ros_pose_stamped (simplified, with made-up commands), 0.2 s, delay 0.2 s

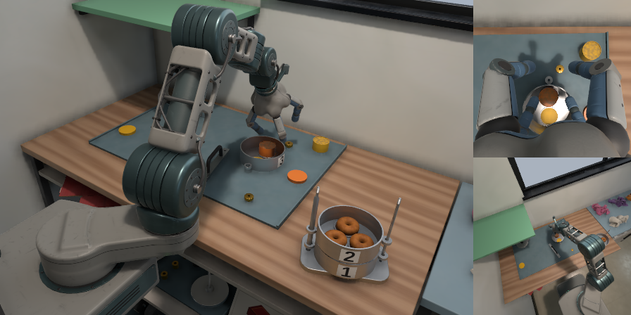R 718 -49 105, 48 -1 -87, -63 -70 -34, 88, tips 0 -54 158, 53 0 158, 0 53 157, -53 0 158. Base. Camera -223 -524 667, 70 46 -55, 56 -83 2
pose: {position: {x: 0.7181, y: -0.0494, z: 0.1047}, orientation: {x: -0.892, y: 0.376, z: -0.232, w: 0.094}}
gripper: {position: 0.0880}
thumb: {thumb_x: 0.0000, thumb_y: -0.0536, thumb_z: 0.1577}
index: {index_x: 0.0528, index_y: 0.0000, index_z: 0.1575}
middle: {middle_x: 0.0000, middle_y: 0.0534, middle_z: 0.1574}
ring: {ring_x: -0.0533, ring_y: 0.0000, ring_z: 0.1575}
base: {forward: 0.0000, left: 0.0000, turn_left: 0.000}

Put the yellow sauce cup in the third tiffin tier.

pose: {position: {x: 0.7748, y: -0.1144, z: 0.1018}, orientation: {x: -0.889, y: 0.379, z: -0.238, w: 0.094}}
gripper: {position: 0.0898}
thumb: {thumb_x: 0.0000, thumb_y: -0.0544, thumb_z: 0.1577}
index: {index_x: 0.0537, index_y: 0.0000, index_z: 0.1576}
middle: {middle_x: 0.0000, middle_y: 0.0545, middle_z: 0.1574}
ring: {ring_x: -0.0544, ring_y: 0.0000, ring_z: 0.1576}
